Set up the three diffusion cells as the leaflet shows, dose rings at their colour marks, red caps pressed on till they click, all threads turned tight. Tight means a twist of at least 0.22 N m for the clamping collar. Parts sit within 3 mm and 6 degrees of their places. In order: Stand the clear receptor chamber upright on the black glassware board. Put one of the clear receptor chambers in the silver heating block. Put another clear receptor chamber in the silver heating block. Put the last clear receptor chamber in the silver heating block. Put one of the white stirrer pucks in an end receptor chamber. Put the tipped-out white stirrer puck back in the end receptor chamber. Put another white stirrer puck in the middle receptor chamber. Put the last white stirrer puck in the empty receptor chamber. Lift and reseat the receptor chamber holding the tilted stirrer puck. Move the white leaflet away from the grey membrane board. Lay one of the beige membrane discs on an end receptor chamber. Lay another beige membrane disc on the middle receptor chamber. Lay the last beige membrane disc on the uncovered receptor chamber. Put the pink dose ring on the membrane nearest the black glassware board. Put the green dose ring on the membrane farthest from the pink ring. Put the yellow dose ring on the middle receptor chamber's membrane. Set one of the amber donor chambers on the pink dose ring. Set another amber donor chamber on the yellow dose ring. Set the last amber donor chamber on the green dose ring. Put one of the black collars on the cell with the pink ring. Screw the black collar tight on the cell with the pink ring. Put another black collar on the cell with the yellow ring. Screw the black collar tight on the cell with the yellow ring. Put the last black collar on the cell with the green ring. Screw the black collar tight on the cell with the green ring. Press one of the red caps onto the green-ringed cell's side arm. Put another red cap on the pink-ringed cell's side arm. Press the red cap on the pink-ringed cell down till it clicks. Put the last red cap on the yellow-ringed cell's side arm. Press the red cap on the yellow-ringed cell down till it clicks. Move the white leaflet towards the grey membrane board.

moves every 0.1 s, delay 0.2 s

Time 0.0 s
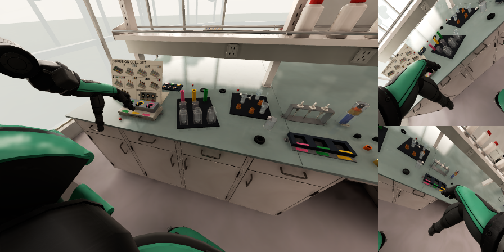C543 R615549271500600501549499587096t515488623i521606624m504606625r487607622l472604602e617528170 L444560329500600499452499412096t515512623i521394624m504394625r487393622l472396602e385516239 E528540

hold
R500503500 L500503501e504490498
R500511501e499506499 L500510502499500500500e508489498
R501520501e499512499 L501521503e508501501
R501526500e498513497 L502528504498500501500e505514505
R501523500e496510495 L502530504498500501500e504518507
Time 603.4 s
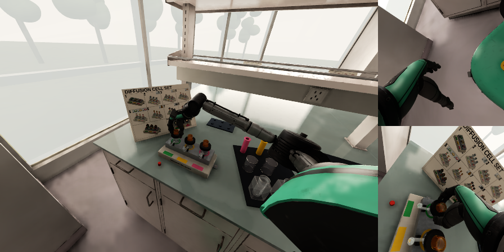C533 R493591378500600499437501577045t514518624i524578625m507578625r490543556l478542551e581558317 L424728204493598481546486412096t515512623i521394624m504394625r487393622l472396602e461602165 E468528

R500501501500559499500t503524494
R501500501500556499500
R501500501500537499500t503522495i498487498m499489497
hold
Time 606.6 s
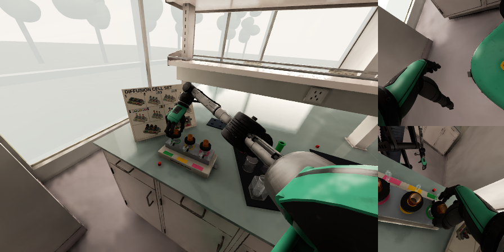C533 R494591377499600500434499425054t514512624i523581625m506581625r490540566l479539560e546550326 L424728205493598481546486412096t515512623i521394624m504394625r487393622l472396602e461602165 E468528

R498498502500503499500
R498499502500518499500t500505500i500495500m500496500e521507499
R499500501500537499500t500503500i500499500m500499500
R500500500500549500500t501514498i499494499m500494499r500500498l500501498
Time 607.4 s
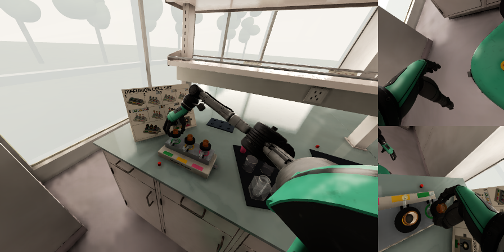C533 R493591378502600500401502490045t515517624i524576625m506577625r490540564l479539558e570558322 L424728204493598481546486412096t515512623i521394624m504394625r487393622l472396602e461602165 E468528

R499500499500556501500r500500497l500500498e518505491
R499500500500556500500t503527494m500486497r500500497l500500498
R499500501500557500500t503525495i498488498m500487497l500501498
R499500501501558500500t503524495i498489498m500488497r500501497l500501498
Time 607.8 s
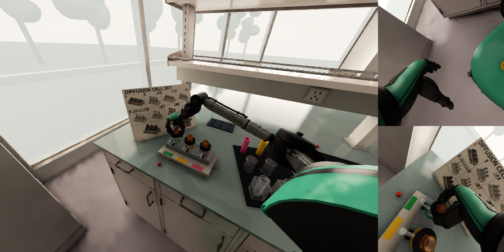C533 R492591378501600499424501564044t514517624i524575625m506577625r490540560l479539555e579559318 L424728205493598481546486412096t515512623i521394624m504394625r487393622l472396602e461602165 E468528

R500500501501559499500t503522495i498490498m500489497l500501498
R500500501500559499500t503520496m500490497e458505511
R500500502500559499500i499491498r500501499l500501499
R500499501500550499500t502521496i499490498
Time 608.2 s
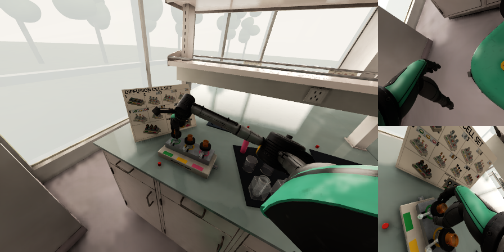C533 R493591379500600499495501600045t515516624i524575625m506577625r490541557l479540552e568562321 L424728205493598481546486412096t515512623i521394624m504394625r487393622l472396602e461602165 E468528

R500499500500529498500t502523495m500490497r499501499l500501499
Rt502524495i498490498m500489497r499501499
Rt503524495
Rt503525495i498489498
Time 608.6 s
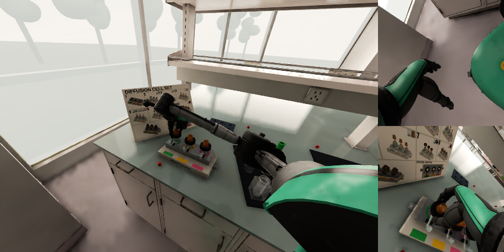C533 R493591379500600500548500588045t515516624i524575625m506576625r490542556l478541551e557563322 L424728205493598481546486412096t515512623i521394624m504394625r487393622l472396602e462602165 E468528

hold
hold
R500500500500499500500t502515498i499493499m500493499
R500500500500495500500t500503500i500499500m500499500
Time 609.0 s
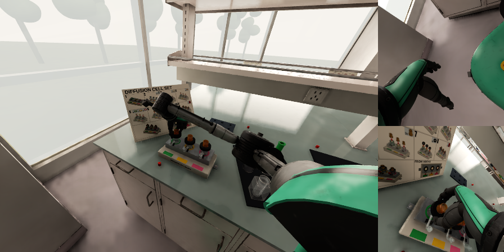C533 R493591379501600499549500587045t515516624i524575625m506576625r490543556l478542551e556563323 L424728205493598481546486412096t515512623i521394624m504394625r487393622l472396602e461602165 E468528

R500500500500476500500t500499500i500501500m500501500
R500500500500455501500t500499500i500501500m500501500e542494496
R501500499500444501500t500499500i500502500m500502500
R501500498500442501500t499499500i500503500m500503500
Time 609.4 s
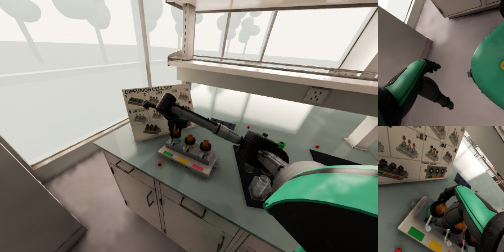C533 R492591379501600499519500598049t516513624i524576625m506578625r490543556l478542551e564562322 L424728205493598481546486412096t515512623i521394624m504394625r487393622l472396602e462602165 E468528

R500499498500441501500t499497500i500503500
R500499499500441501500i500502500
R500499500500442501500t500499500i500502500r500498502l500499501
R500499500500444502500t500501500r500498506l501498505
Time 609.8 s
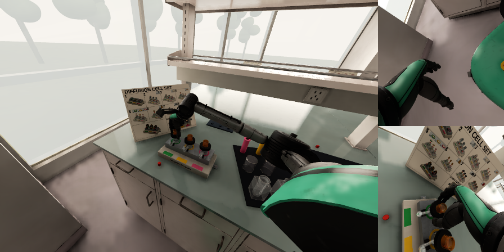C533 R492591378502600499440502580054t515511625i524579625m506580625r490543556l478542551e579559318 L424728205493598481546486412096t515512623i521394624m504394625r487393622l472396602e461602165 E468528

R500499500499445502500m500501500r500500505l500499504
R500499500499444501500r500500503l500500504
R500499500500443501500t500501500r500500502l501499504
R499499500500442501500r500500502
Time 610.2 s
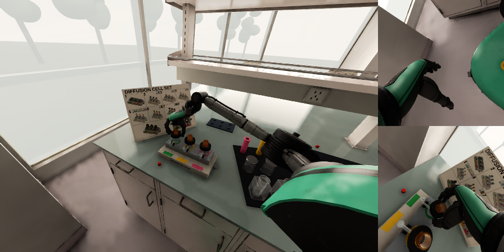C533 R493591378502600500401502514054t515512625i524581625m506581625r490541561l478540555e573559320 L424728204493598481546486412096t515512623i521394624m504394625r487393622l472396602e461602165 E468528

R500500499500445501500r500500502l501499503
R500500499499448500500r500500502
R500499499500459499500r500500502
R499498499500478499500r500500502
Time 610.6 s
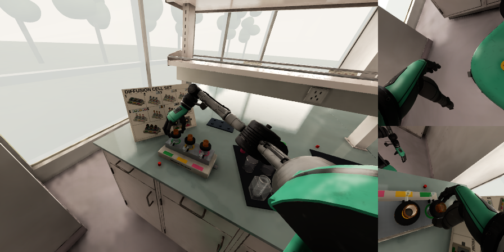C533 R493591378500600500420500440054t515512625i524581625m506581625r490541564l479539559e551553326 L424728204493598481546486412096t515512623i521394624m504394625r487393622l472396602e461602165 E468528

hold
R502500500
hold
hold
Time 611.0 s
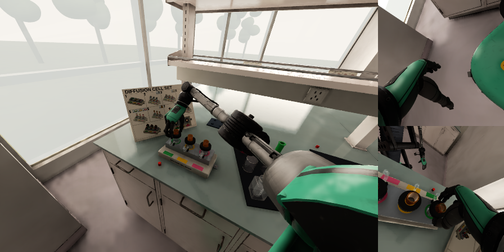C533 R493591378500600499433500425054t515512625i524581625m506581625r490541566l479539560e543549327 L424728205493598481546486412096t515512623i521394624m504394625r487393622l472396602e461602165 E468528

Rt500502500i500498500m500498500
R500500499501505500500t500505500i500495500m500495500
R500500499501523500500i500495500m500495500e537515499
R500500500500541500500t500505500i500495500m500495500
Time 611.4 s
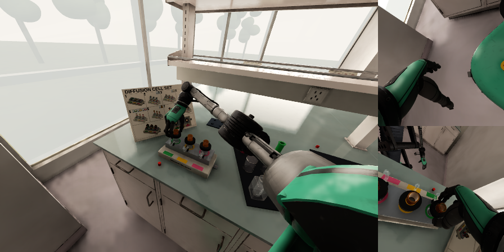C533 R493591378501600500431500427050t515514625i524579625m506579625r490541566l479539560e545549326 L424728205493598481546486412096t515512623i521394624m504394625r487393622l472396602e462602165 E468528

R501500500499552501500t501507499i499497500m500497499
R500500500500557502500t502518497i499493499m500493498r500500497l500500498
R499500499500558501500t503528494i499488498m499489497l501500497
R499499499500557501500i499487498m499488497r500500497
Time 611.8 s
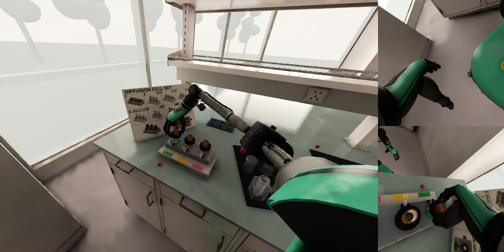C533 R493591378501600500403501475047t515515624i524577626m507577625r490541566l479539560e561556324 L424728204493598481546486412096t515512623i521394624m504394625r487393622l472396602e461602165 E468528

R499500500500555501500t503528493i498485497m499486496r500500497l501501497
R499500500500555501500e515505492
R499500500500556501500r500500497l500500498
R499500501500557500500t503526494m500487497r500501497l500500498
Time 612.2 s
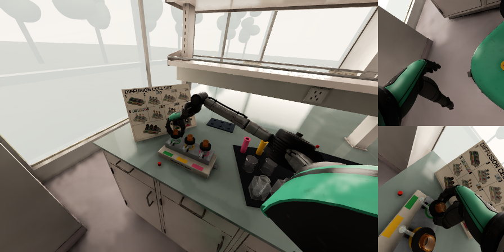C533 R493591378501600500421501561044t515517624i524576625m505576625r490541561l479540555e580559318 L424728205493598481546486412096t515512623i521394624m504394625r487393622l472396602e461602165 E468528

R499500502501558500500
R499500501501559500500t502524495i499487498m501489497r500501497l500501498e464507510
R500500501500559499500t502523495i499488498m501490497l500501498
R500500502500559499500t502521496i499489498r500501498
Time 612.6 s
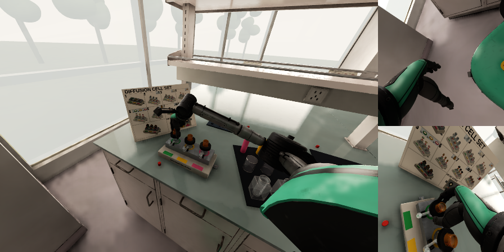C533 R493591379499600500490500600044t515517624i524576625m506576625r490541558l479540553e572562320 L424728205493598481546486412096t515512623i521394624m504394625r487393622l472396602e461602165 E468528

R500500501500545499500t502520496m500491498l500501499e457501506
R500499500500522498500i499490498r499501499
hold
R501500500500501499500t503521496
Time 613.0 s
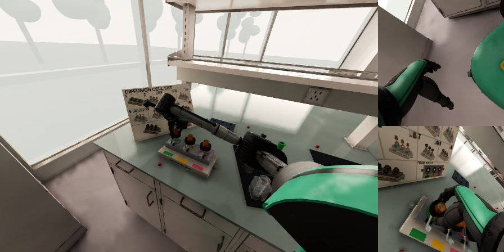C533 R493591379499600501548500588045t514516624i524576625m507576625r490542556l478541551e558564322 L424728205493598481546486412096t515512623i521394624m504394625r487393622l472396602e462602165 E468528

hold
hold
R500500500500499500500t501510499i499495499m500496499
R500500501500498500500t500499500i500501500m500499500
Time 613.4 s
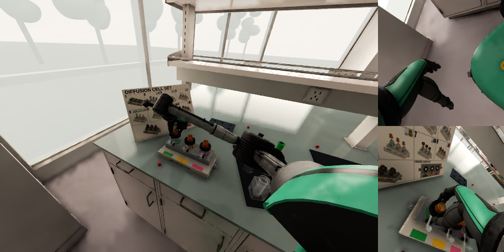C533 R493591379500600500549500587045t514516624i524576625m507576625r489543556l478541551e556563322 L424728205493598481546486412096t515512623i521394624m504394625r487393622l472396602e461602165 E468528

R500500501500484500500t500499500m500501500
R500500500500463500500t500499500i500502500m500502500
R500500499500448500500t500499500i500502500m500503500
R500500498500442500500t500498500i500503500m500504500
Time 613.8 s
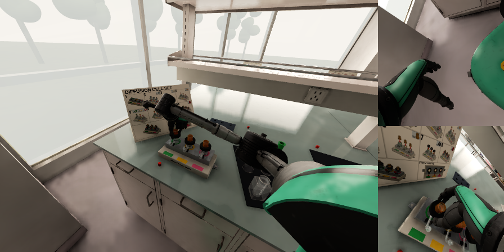C533 R493591379500600500535500594048t514513624i524577625m507577625r489543556l478541551e558563322 L424728205493598481546486412096t515512623i521394624m504394625r487393622l472396602e461602165 E468528

R500499498500441500500t500497500i500503500e541488491
R500499499500441501500t500498500r500500501
R500499500499442501500t501500500r501497503l500499504
R500499500500444501500r500498506l500499503
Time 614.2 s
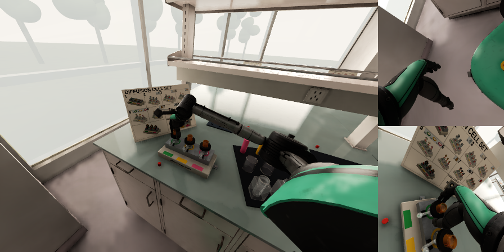C533 R492592378502600500447501585055t514511624i524581625m507581625r489543556l478541551e578559318 L424728205493598481546486412096t515512623i521394624m504394625r487393622l472396602e461602165 E468528

R500499500500445502500t500501500r500499504l501498506
R500499500500444502500t500501500r500500503l501499504
R500499500499443501500r500500502l501499504
R500499500500443501500r500500502
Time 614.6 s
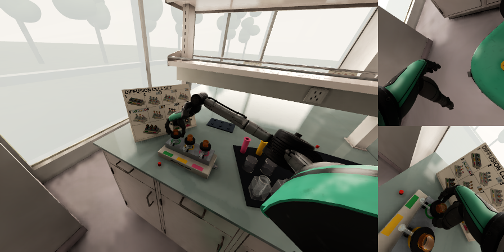C533 R493592378501600500402501521055t515512624i524581625m507581625r490540562l478539557e575559320 L424728205493598481546486412096t515512623i521394624m504394625r487393622l472396602e461602165 E468528

R499500500500444500500r500500502
R499500499500446499500r500500502
R500499499500452499500r500500502
R500498499499471499500
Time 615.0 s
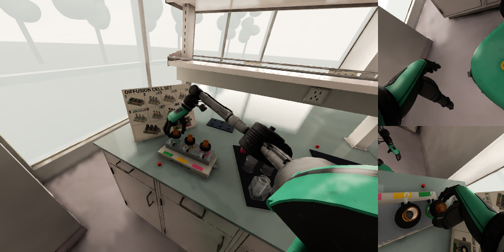C533 R493592378500600501412500453054t515512624i524581625m507581625r490540564l479539559e561557324 L424728205493598481546486412096t515512623i521394624m504394625r487393622l472396602e461602165 E468528

R500498499499489499500r500500501
hold
hold
hold
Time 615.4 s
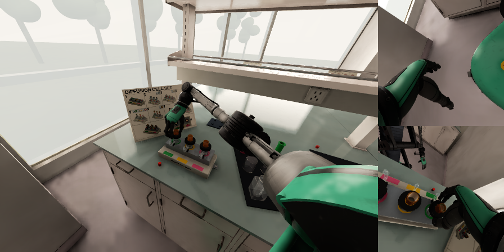C533 R493591378500600500433500425054t515512624i524581625m507581625r490540566l479539559e544549327 L424728205493598481546486412096t515512623i521394624m504394625r487393622l472396602e461602165 E468528

Ri500499500m500499500
R500500499500501500500t500505500i500495500m500495500
R500500500500505500500
R501501500500522500500t500505500i500495500m500495500
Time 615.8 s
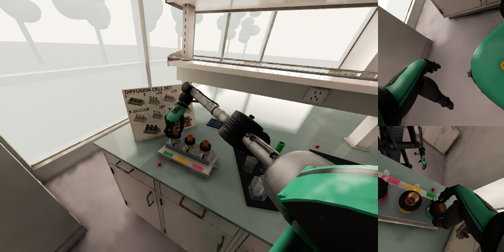C533 R493591378500600500433500426053t515512624i524580625m507580625r490540566l479539559e544549326 L424728205493598481546486412096t515512623i521394624m504394625r487393622l472396602e461602165 E468528

R500501500500541500500t500504500i500498500m500498500e555523494
R501500500500553500500t501515498i499494499m500494498r500500498l500501498
R500500499500557501500t503525495i498489498m499489497r500500497l501500497
R500500499500557501500t503527493i498487497m499488496r500500497l501500497
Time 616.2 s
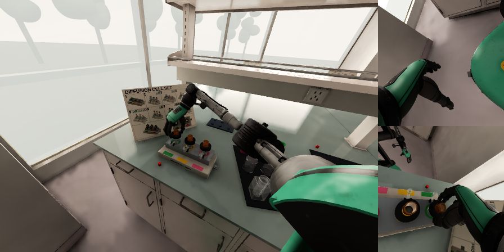C533 R493592378502600500406502466046t514515625i524577625m507576625r490540565l479539559e561556324 L424728205493598481546486412096t515512623i521394624m504394625r487393622l472396602e461602165 E468528

R499499499500557501500t503528493i499485497m499486496r500500497l501500498
R498500500500556501500m500486496r500500497l500500498
R499500500501555501500r500500497l500500498e515505492
R499500500501556501500t503526494m500487497r500500497l500500498
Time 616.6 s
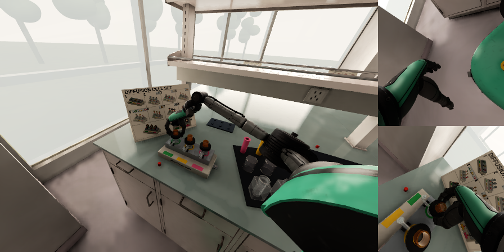C533 R493592378502600500411502545044t514517624i524576625m506575625r490540561l479539555e578558318 L424728205493598481546486412096t515512623i521394624m504394625r487393622l472396602e461602165 E468528

R499500501500557501500t503525495i498487498m500488497r500501497l500501498
R499500501500558500500t504523495i498488498m500489497l500501498
R499500501500559499500t504521496i498489499m500490498r500501498e464507510
R500500501501559499500t504520496i498490498r500501499l500501499
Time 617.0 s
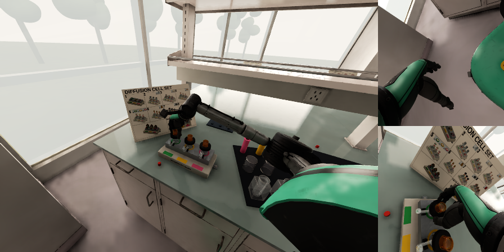C533 R493592379500600499470501595044t514517624i524576625m507575625r490541558l479540553e575562319 L424728205493598481546486412096t515512623i521394624m504394625r487393622l472396602e461602165 E468528

R500500502501558499500t503519497m499491498l500501499
R500500501500544499500t502518497m499492498r499501499l500501499e458501506
R500500500500522498500i499491499r499501499
Rt503521496m500492498r500501499
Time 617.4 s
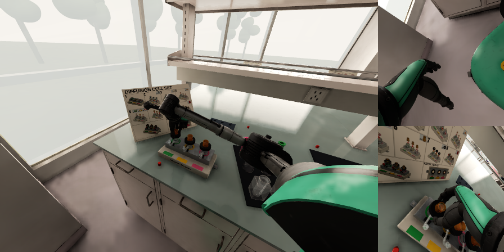C533 R493591379499600500544500590045t515515624i523576625m506575625r490542557l478541551e558564322 L424728205493598481546486412096t515512623i521394624m504394625r487393622l472396602e461602165 E468528

R501500500500501499500t503522496i499490499r500501499
Ri499490498
Rt502521496
Rt501510499i500495499m500496499
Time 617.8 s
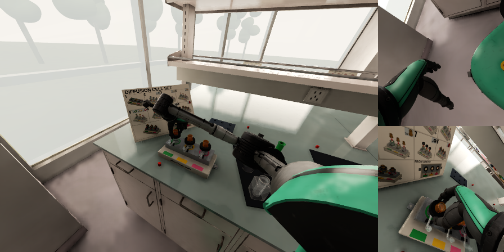C533 R493592379500600500549499587045t515516624i523576625m506575625r490543556l478542551e556564322 L424728205493598481546486412096t515512623i521394624m504394625r487393622l472396602e461602165 E468528

R500500500500498500500t501500500i500501500m500501500
R499500500500484500500t500499500i500501500
R499500500500463500500t500499500i500502500m500502500
R500500500499448500500t500499500i500502500m500502500
R501500499499442500500t500497500i500503500m500503500
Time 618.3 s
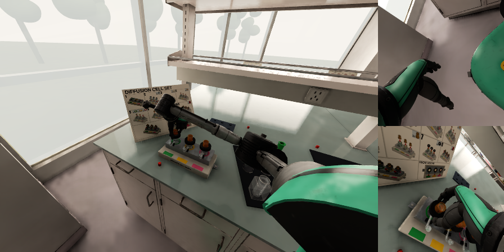C533 R492592379500600500527500596049t515513624i523578625m506577625r490543556l478542551e562563322 L424728205493598481546486412096t515512623i521394624m504394625r487393622l472396602e461602165 E468528

R501499499500441501500t500497500i500503500m500503500e542488491
R500499499500441501500m500503500r500500501
R500499499500442501500t500501500r500499502l500499501
R500499500500444502500r500498506l501498505
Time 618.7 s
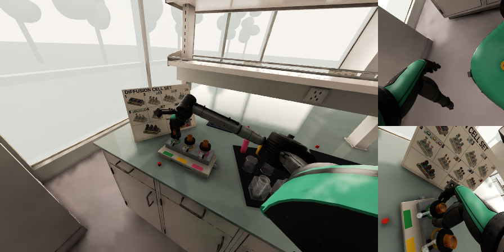C533 R492592379502600500447501585055t515511625i523581625m506580626r490543556l478542551e578559318 L424728205493598481546486412096t515512623i521394624m504394625r487393622l472396602e461602165 E468528

R500499500500445502500r500499504l500499504
R500499500500444501500m501500500r500499506l500499503
R500499500500444501500r500499505l501498503
R500499500499443501500l501499503
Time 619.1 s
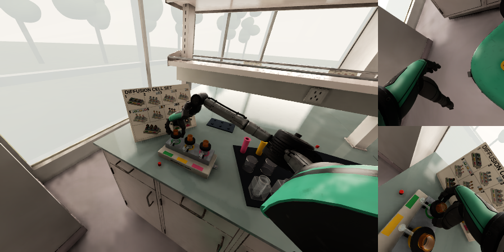C533 R493592378502600501402502521054t515512625i523581625m506581625r490541562l478540555e575559320 L424728205493598481546486412096t515512623i521394624m504394625r487393622l472396602e461602165 E468528

R500499500499443500500r500500502
R499500499500445500500l500500501
R500499499500453500500l500500501
R500499499500471499500
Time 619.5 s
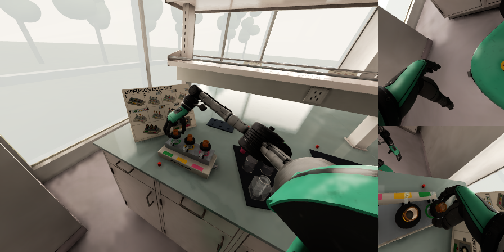C533 R493592378500600500412500453054t515512625i523581625m507581625r490540566l479539558e560557324 L424728204493598481546486412096t515512623i521394624m504394625r487393622l472396602e461602165 E468528

Rl500501501
hold
hold
hold
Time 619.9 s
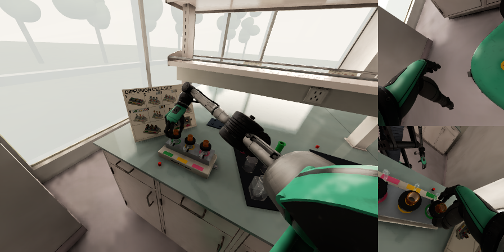C533 R493592378500600500433500425054t515512625i523581625m507581625r490540566l478539559e544549327 L424728205493598481546486412096t515512623i521394624m504394625r487393622l472396602e461602165 E468528

Rm500499500
R500500500500501500500t500505500i500495500m500495500
R500500500500505500500
R500500500500522500500t500505500i500495500m500495500
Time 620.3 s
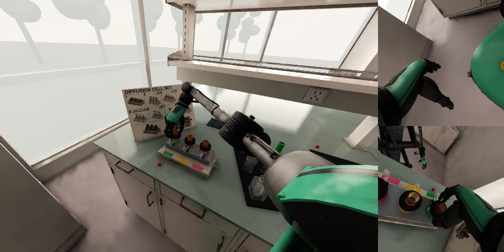C533 R493592378500600500433500426052t515513625i523580625m507579625r490540566l478539559e544549326 L424728205493598481546486412096t515512623i521394624m504394625r487393622l472396602e461602165 E468528

R500500500500541500500i500498500m500498500e554523494
R501500500500553500500t501515498i499494499m499494498r500500498l501500498
R501499499500557501500t502525495i499489498m499490497r500500497
R500499499500557501500t503528493i499487497m499488496r500500497l501500497
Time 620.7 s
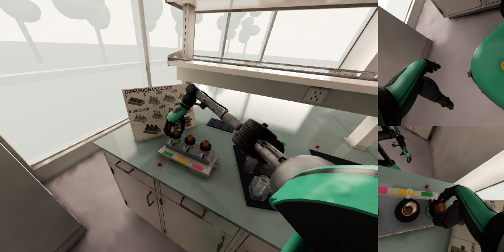C533 R493592378502600500410502457047t514515625i524577626m507576626r490540566l478539559e555555325 L424728205493598481546486412096t515512623i521394624m504394625r487393622l472396602e461602165 E468528

R499499499500556502500t504528493i499485497m500486496r500500497
R498500499500555501500r500500497l500500498
R499499500500555501500r500500497l500500498e514504493
R499500500500556501500t503526494m500487497r500500497l500501498
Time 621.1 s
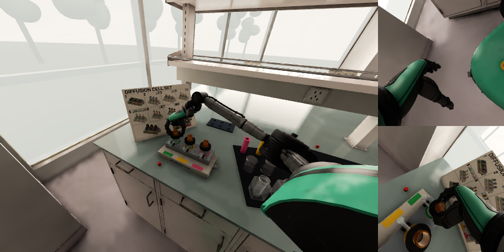C533 R493592378502600500410502544044t514517624i524577625m506575625r490540562l479539556e578559318 L424728205493598481546486412096t515512623i521394624m504394625r487393622l472396602e461602165 E468528

R499500501501558500500t503524495i498486498m500488497r500501497l501501498
R499500501501559500500t503522495i498488498m499489497l500501498
R499500501500559500500t503521496m499490498r500501498l500501498e464506510
R500500502500558499500t503519496i499490498m500491498
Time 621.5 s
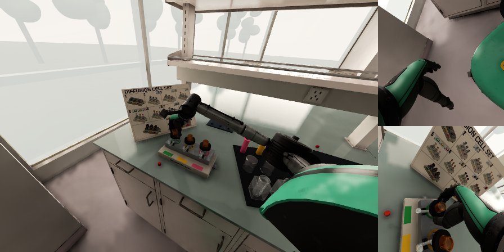C533 R493592378500600500460500592044t515517624i524576625m507575625r490540558l479540553e578561318 L424728205493598481546486412096t515512623i521394624m504394625r487393622l472396602e461602165 E468528

R500500502500558498500t503519497r499501499l500501499
R500499500500545498500t503519497m500492498l500501499
R499499500500523499500r500501499
Rt503522496m500491498r500501499
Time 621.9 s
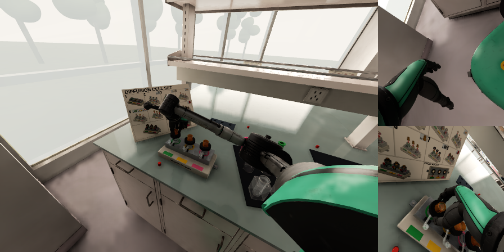C533 R493592379499600500539500592045t514516624i524576625m506575625r490541557l478542552e561564322 L424728205493598481546486412096t515512623i521394624m504394625r487393622l472396602e461602165 E468528

hold
Rt504521496m500492498
R500500500500499499500t502510499i499495500m500496499
R500500500500498499500t499500500i500501500m499500500
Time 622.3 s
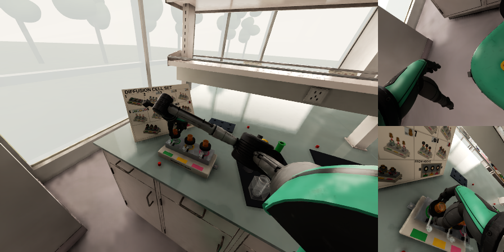C533 R493592379500600500549500587044t515516624i524576625m506575625r490542556l478542551e555565322 L424728205493598481546486412096t515512623i521394624m504394625r487393622l472396602e461602165 E468528

R500500500500484500500t499499500m500501500e517496500
R500500500500462500500t500499500i500501500m500502500
R501500500500447500500t500498500i500502500m500502500
R501500499500442500500t500497500i500503500m500503500
